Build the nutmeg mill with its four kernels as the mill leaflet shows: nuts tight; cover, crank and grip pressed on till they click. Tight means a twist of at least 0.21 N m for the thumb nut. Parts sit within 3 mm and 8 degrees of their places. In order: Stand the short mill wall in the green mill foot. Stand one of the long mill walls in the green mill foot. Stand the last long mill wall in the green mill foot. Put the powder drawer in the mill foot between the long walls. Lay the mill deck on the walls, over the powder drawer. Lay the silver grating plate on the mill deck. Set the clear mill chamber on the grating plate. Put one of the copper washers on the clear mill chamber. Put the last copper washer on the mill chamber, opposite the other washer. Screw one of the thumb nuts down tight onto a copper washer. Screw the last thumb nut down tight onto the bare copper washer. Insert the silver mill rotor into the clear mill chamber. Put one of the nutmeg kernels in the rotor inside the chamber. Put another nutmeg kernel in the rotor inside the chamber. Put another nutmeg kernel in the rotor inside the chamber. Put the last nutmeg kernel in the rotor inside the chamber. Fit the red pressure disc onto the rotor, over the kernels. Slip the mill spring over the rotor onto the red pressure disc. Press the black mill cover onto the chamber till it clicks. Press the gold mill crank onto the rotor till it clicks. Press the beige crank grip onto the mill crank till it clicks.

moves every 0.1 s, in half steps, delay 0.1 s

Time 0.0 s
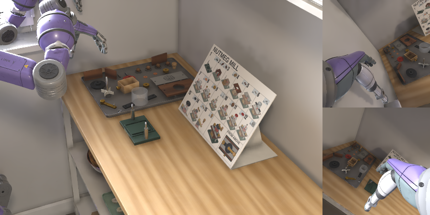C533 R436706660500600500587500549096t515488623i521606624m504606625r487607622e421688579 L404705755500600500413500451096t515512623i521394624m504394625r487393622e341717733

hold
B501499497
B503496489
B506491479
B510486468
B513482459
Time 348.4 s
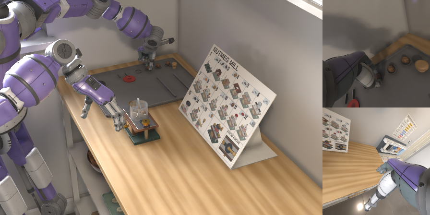C533 R461705552500600500593500464096t515488623i521606624m504606625r487607622e386681511 L488778771500600500543500410009t515471625i515436626m506457574r490460566e438688733

Lt500496498i501505498m500500498r500500497
Lm500500497
Lt501492499i501506499m500500497r500500497
Lm500500497r500500497
Lm500500497
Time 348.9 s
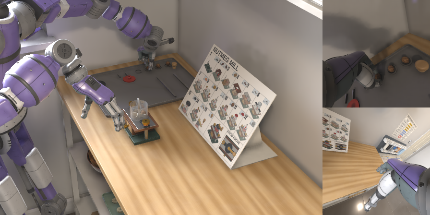C533 R461705552500600500593500464096t515488623i521606624m504606625r487607622e386681511 L488778771500600500543500410008t515470624i515437626m507456571r490460563e438688733

Lm500500497r500499498
hold
Lm500499498r500499498
L500500500
L500488500
L500474500
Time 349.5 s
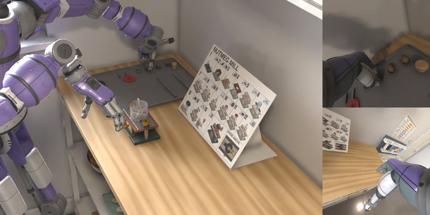C533 R461705552500600500593500464096t515488623i521606624m504606625r487607622e386681511 L488778771500600500543500410009t515470625i515437626m507455567r490458559e437688733

L500464500
L500464500
L500476500
hold
hold
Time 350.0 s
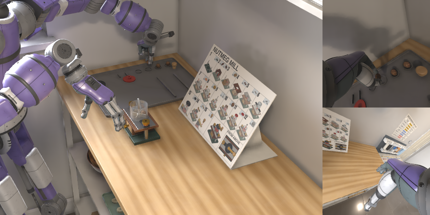C533 R461705552500600500593500464096t515488623i521606624m504606625r487607622e386681511 L488770771500600500543500410009t515470625i515437626m507455567r490458559e435684736

L499490471500508500500
L498478441500518500500
L498468414500524500500
L497462396500530500500
L497458386500534500500
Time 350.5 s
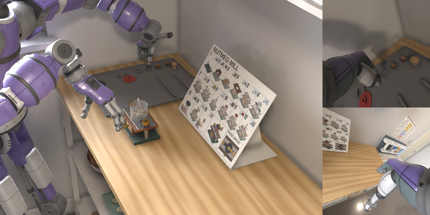C533 R461705552500600500593500464096t515488623i521606624m504606625r487607622e386681511 L487765757500600500530500405009t515470625i515437626m507455567r490458559e430678740

L496458382499536502500
L494458382499538502500
L495458380498538500500
L495458380498540500500
L496458382500542502500
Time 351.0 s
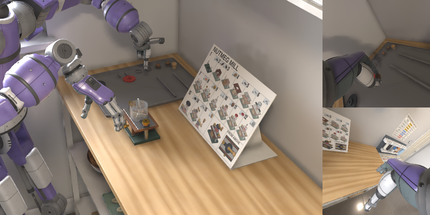C533 R461705552500600500593500464096t515488623i521606624m504606625r487607622e386681511 L486754725501600500496500400009t515470625i515437626m507455567r490458559e429677740

L496458382500544502500
L496460384498546500500e534506477
L496458382498548500500e540502472
L497458386500550500500
L496460384500554502500
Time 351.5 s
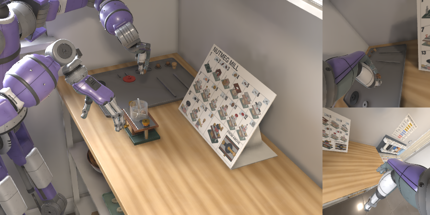C533 R461705552500600500593500464096t515488623i521606624m504606625r487607622e386681511 L485742693500600500454500411009t515470625i515437626m507455567r490458559e439679734

L496460382499556502500
L496458382498550500500
L496460382500546500500
L494476384500548500500
L496498390498550500500e543506440
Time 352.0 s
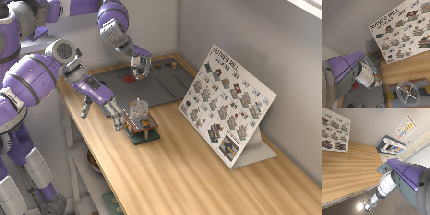C533 R461705552500600500593500464096t515488623i521606624m504606625r487607622e386681511 L484731661500600501418500443009t515470625i515437626m507455567r490458559e453682719

L496542417498532500500
L498578451
L499580480
L501560494
L500532502
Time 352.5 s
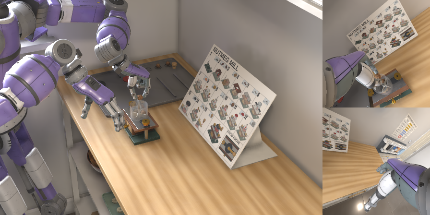C533 R461705552500600500593500464096t515488623i521606624m504606625r487607622e386681511 L483743645500600500409500459009t515470625i515437626m507455567r490458559e458688710

hold
hold
L500500500500502500500
hold
hold
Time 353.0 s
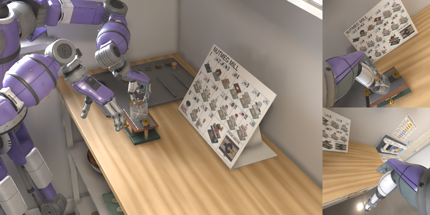C533 R461705552500600500593500464096t515488623i521606624m504606625r487607622e386681511 L483747645500600500408500460009t515470625i515437626m507455567r490458559e457690710

hold
L500506500
L500514498
L500516498
L502510500
L500506500
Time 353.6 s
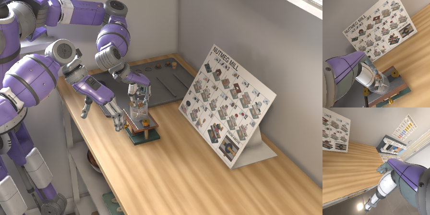C533 R461705552500600500593500464096t515488623i521606624m504606625r487607622e386681511 L483750645500600500408500460009t515470625i515437626m507455567r490458559e457691710

hold
hold
hold
hold
hold
Lt500496499i500505499
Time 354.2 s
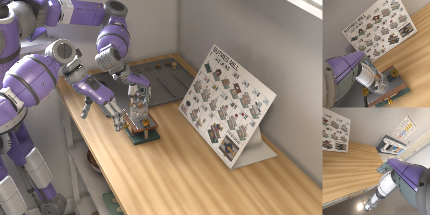C533 R461705552500600500593500464096t515488623i521606624m504606625r487607622e386681511 L483750645500600500408500460009t515470625i515437626m507455567r490458559e457692709

L500502500t500499500i500501500
Lt500501500i500499500
Lt500501500i500499500
Lt500502500i500498500
Lt500503500i500498500
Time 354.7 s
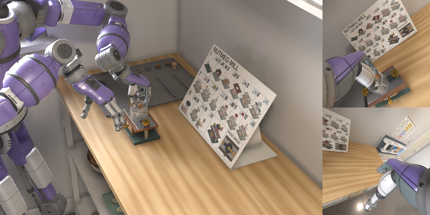C533 R461705552500600500593500464096t515488623i521606624m504606625r487607622e386681511 L483750645500600500408500460010t515470624i515435626m507455567r490458559e457692709

Lt500506500i500496499
Lt500506500i500495499
Lt500506500
Li500496500
Lt500501500m500501506r500501505
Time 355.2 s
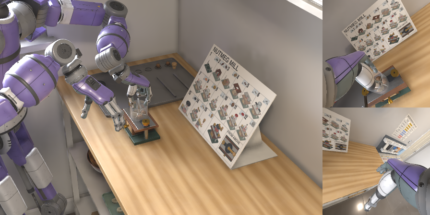C533 R461705552500600500593500464096t515488623i521606624m504606625r487607622e386681511 L483751645500600500408500460019t515477624i515431625m507455567r490458559e457692709

Lt500496500i500501500m500501507r500501507
Lt500492499i500505500m500501503r500501504
Lm500500498r500499498
Lt500495499r500500497
Lt500503501i500499501m499500503r500500503
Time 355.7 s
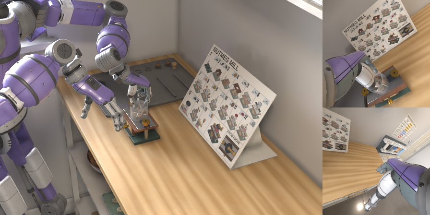C533 R461705552500600500593500464096t515488623i521606624m504606625r487607622e386681511 L483751645500600500408500460010t515470623i515434625m507457570r490459562e457692709

L499492506500498500500t500507501i500495500m499500502
L499472521498494499500t500508501m500500502e494480518
L494468545497484497500t500504500m500500502r500500501e486476534
L492492584497468495500e465482558
L487516614495456495500e446488575
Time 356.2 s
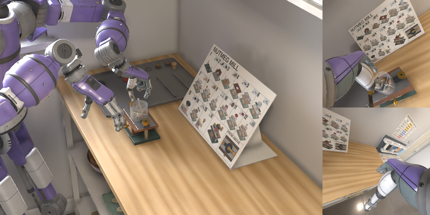C533 R461705552500600500593500464096t515488623i521606624m504606625r487607622e386681511 L482747655502600498414501448019t515477624i516429625m506457574r490460566e453688717

L485526625492450494500e437484579
L485528623492446494500
L490522618494442491500
L496522618494438491500
L503524621494440491500
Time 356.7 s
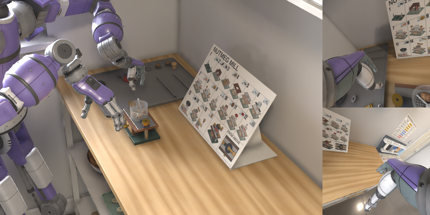C533 R461705552500600500593500464096t515488623i521606624m504606625r487607622e386681511 L480753688512599494451501413019t515477624i516429625m506457574r490460566e437683735

L506526624496444491500
L508524626498450490500
L512522625500456492500
L515522622502460493500
L519522621502462493500
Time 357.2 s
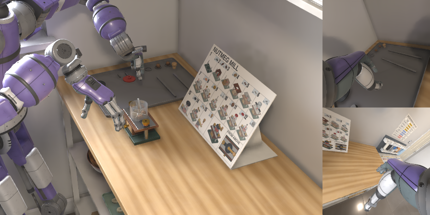C533 R461705552500600500593500464096t515488623i521606624m504606625r487607622e386681511 L483760722521598500496501400019t515477624i516429625m506457574r490460566e426676742

L521522620500464492500
L522522624500464492500
L522522624502466493500
L525522619502468493500
L525520611501470494500
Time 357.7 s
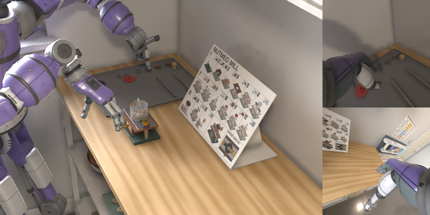C533 R461705552500600500593500464096t515488623i521606624m504606625r487607622e386681511 L488765753526596508526501403019t515477624i516429625m506457574r490460566e425675743

L522516598501476496500
L518514574501482496500
L511510547501488498500
L506504517
L503500503
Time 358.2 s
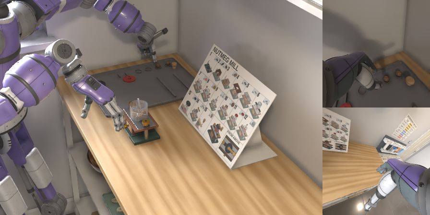C533 R461705552500600500593500464096t515488623i521606624m504606625r487607622e386681511 L493769773528595513543500410019t515477624i516429625m506457574r490460566e429681740

hold
hold
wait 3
L516516506
L530532515500500498500
L528534514
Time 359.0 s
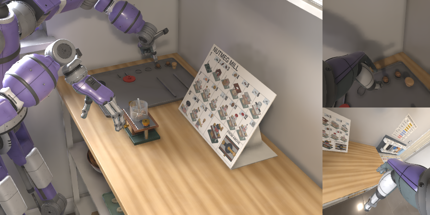C533 R461705552500600500593500464096t515488623i521606624m504606625r487607622e386681511 L495771774528595513542500409019t515477624i516429625m506457574r490460566e432684737

L516530508t500497500i499501500
L507526502t500491500i499507500
L502524500t500489500i500510500
L500516500t500496500i501510500
Lt500499500i500502500
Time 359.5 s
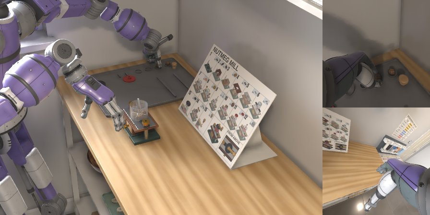C533 R461705552500600500593500464096t515488623i521606624m504606625r487607622e386681511 L499778776528595513542500409008t515469625i515436625m506457574r490460566e436690734

Lt500497499i500503499m500499499r500500499
Lt500494498i500504498m500500497r500500497
Lt501493498i501505498
Lt500494499i501505499m500500497r500500497
Lm500500497r500500497
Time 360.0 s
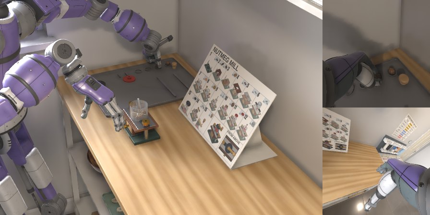C533 R461705552500600500593500464096t515488623i521606624m504606625r487607622e386681511 L499779776528595513542500409007t515469624i515436625m506457571r490460563e436690734

Lm500500497r500500497
hold
Lm500500497r500499498
hold
hold
L500490500
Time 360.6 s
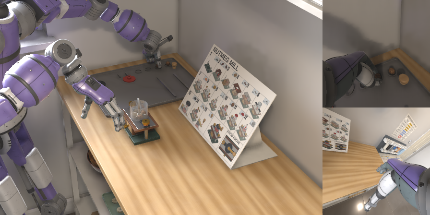C533 R461705552500600500593500464096t515488623i521606624m504606625r487607622e386681511 L499778776528595513542500409007t515469624i516436625m506456567r490459559e436690734

L500476500
L500464502
L500460500
L500476498
L500492500
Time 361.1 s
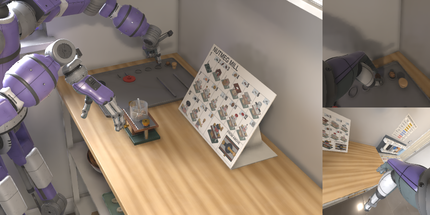C533 R461705552500600500593500464096t515488623i521606624m504606625r487607622e386681511 L499771776529595513542500409007t515469624i516436625m506456567r490458559e433685737

hold
hold
L506492474500514500500
L509482444500528500500
L511474419500542500500
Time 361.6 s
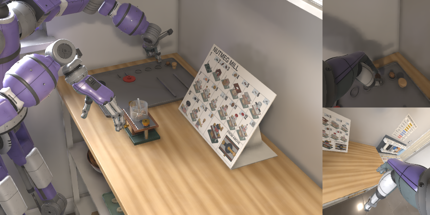C533 R461705552500600500593500464096t515488623i521606624m504606625r487607622e386681511 L500770772529595511536500407007t515469624i516436625m506456567r490458559e431683738

L511470401500552500500
L508470391498556500500
L504470388498556500500
L499472387500556500500
L495474388500554500500t501495499m500499500
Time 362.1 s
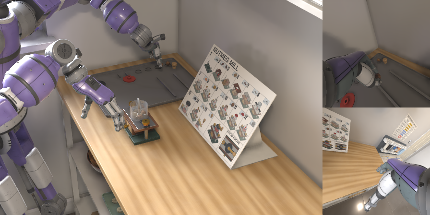C533 R461705552500600500593500464096t515488623i521606624m504606625r487607622e386681511 L502762746531595498493500400007t515469624i516436625m506456567r490458559e425676742

L491476387498550500500
L487476386498544500500
L482480385500540500500
L480480383500540500500
L477482388498538500500
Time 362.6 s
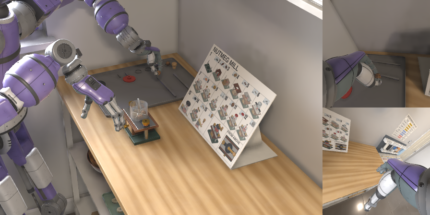C533 R461705552500600500593500464096t515488623i521606624m504606625r487607622e386681511 L498755712527595484447501415008t515469625i516436625m506456566r490458559e424674743

L473482387498536500500
L468484386498536500500
L467486391500534500500
L465486389500534500500e534526477
L463486390500534500500
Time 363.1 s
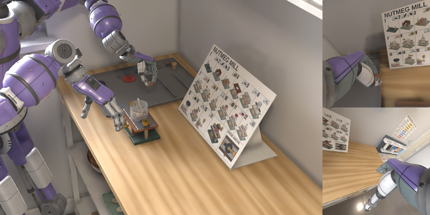C533 R461705552500600500593500464096t515488623i521606624m504606625r487607622e386681511 L489751681520595476422500437008t515469625i516436625m506456566r490458559e430680739

L464488396500530500500
L463492408499526502500
L470492429499522502500
L480494451500516500500
L489498474
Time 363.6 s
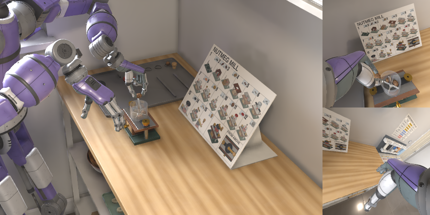C533 R461705552500600500593500464096t515488623i521606624m504606625r487607622e386681511 L480748656513595472409500459008t515469625i516436625m506456566r490458559e439687732

L498500492498502500500
L500500500
hold
hold
hold
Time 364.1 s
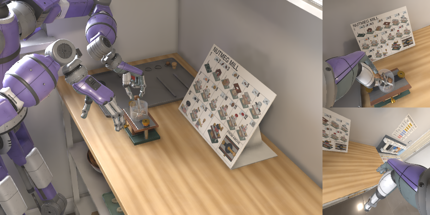C533 R461705552500600500593500464096t515488623i521606624m504606625r487607622e386681511 L479747654512595471408500460008t515469625i516436625m506456566r490458559e439688732

hold
L500508500
L500516500
L498516499502498500500
L500510500
L500506500
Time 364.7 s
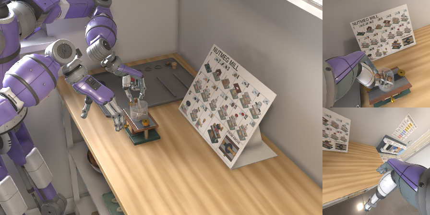C533 R461705552500600500593500464096t515488623i521606624m504606625r487607622e386681511 L479750654513595472409500460008t515469625i516436625m506456566r490458559e440689731

hold
Lt501494499
hold
hold
L500502500t501496499i500504499
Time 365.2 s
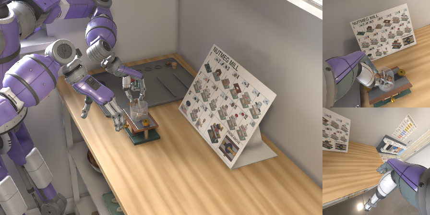C533 R461705552500600500593500464096t515488623i521606624m504606625r487607622e386681511 L479751654513595472409500460008t516468625i515436625m506456566r490458559e440690731

Lt500499500i500501500
Lt500501500i500499500
Lt499502500i500499500
Lt499502500i500498500
Lt499503500i500498500
Lt499505500i500497500
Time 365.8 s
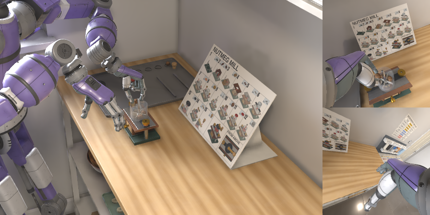C533 R461705552500600500593500464096t515488623i521606624m504606625r487607622e386681511 L479751654513595472409500460010t516470625i515434626m506456567r490458559e440690731

Li500497500
Lt499505500i500497500
L499500506500498500500t499507500i500496500
L506496532500488500500t499510500i500493500m500501504r500501503
L509494564500476500500t498510500i499493500m500501505r500501505
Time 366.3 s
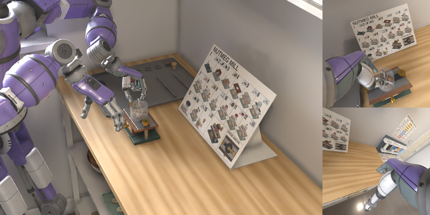C533 R461705552500600500593500464096t515488623i521606624m504606625r487607622e386681511 L480750657513595473410500456019t516476624i516429625m506456568r490459560e439689732

L516490593500466500500t498505500i499498500m500500505r500501505
L521486612500458500500t499499500i499503500m500500504r500500504
L522488622500452500500t500496500
L522490624500452500500
L523492626500452500500i500501500
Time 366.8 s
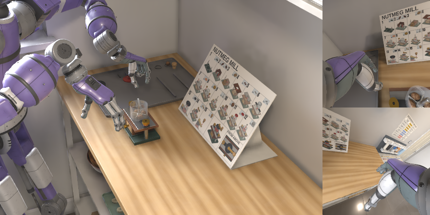C533 R461705552500600500593500464096t515488623i521606624m504606625r487607622e386681511 L484748683522595478430500429021t515479624i515428625m506457574r490460566e430679740

L523494626502452500500
L522498622502452500500
L524500622500452500500
L524502622500452500500
L524504624502452500500e491498504
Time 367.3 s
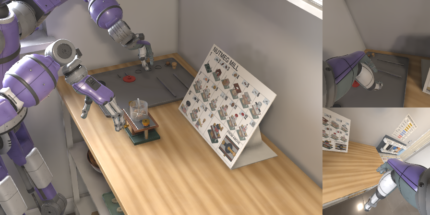C533 R461705552500600500593500464096t515488623i521606624m504606625r487607622e386681511 L491747718529595490469500405020t515477624i515429625m506457574r490459566e420669745

L524508624502454500500e500506500
L525510626500452500500e504510501
L524510622500454500500
L524514622502454500500
L522516614502456501500
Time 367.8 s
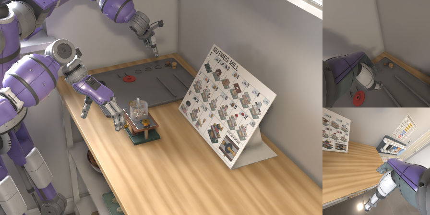C533 R461705552500600500593500464096t515488623i521606624m504606625r487607622e386681511 L498750755531595505516499401020t515477624i515429625m506457574r490459566e422672744

L522516608502458501500
L518514584502466500500
L512510557502476500500
L505506528
L502502508
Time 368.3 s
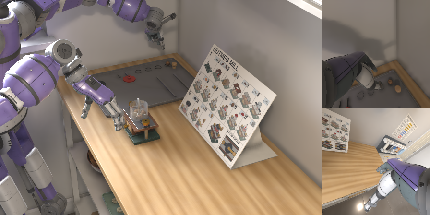C533 R461705552500600500593500464096t515488623i521606624m504606625r487607622e386681511 L502753776528595513542500409020t515477624i515429625m506457574r490459566e430678740

L500500500500500500500
hold
hold
R500504500 L500502500
R502520500500500502500e505516497 L498516500502500501500e502514500
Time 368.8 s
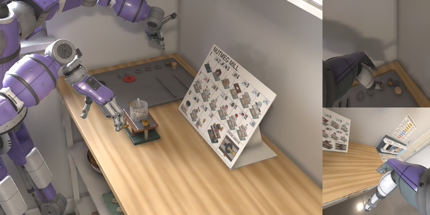C533 R461705552500600500593500464096t515488623i521606624m504606625r487607622e386681511 L502753776528595513542500409020t515477624i515429625m506457574r490459566e430678740

R502540500501500504500e513538493 L496536501e504530501
R502554500e516554488 L498552500500500502500e506540501
R500544500e514552488 L502544501e505536503
R498534500e514546488 L502536500e505528503
R498522500500500498500e516542490 L502526500500500498500e503518503
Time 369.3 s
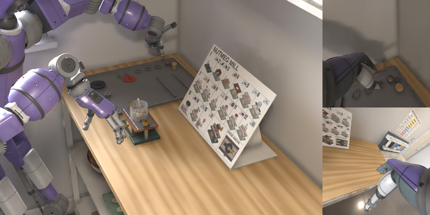C533 R461718552498600500593502464096t515488623i521606624m504606625r487607622e390694508 L501765776526596514543502410020t515477624i515429625m506457574r490459566e432688740

R498502500499500496500e513524495 L506506499499500496500
R500492500
hold
hold
R500504500
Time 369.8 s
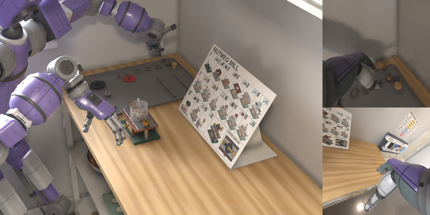C533 R461718552500600500593500464096t515488623i521606624m504606625r487607622e391696507 L502766776528595514543500410020t515477624i515429625m506457574r490459566e432688740

hold
L505512511
L512524524
L513522519498500499500
hold
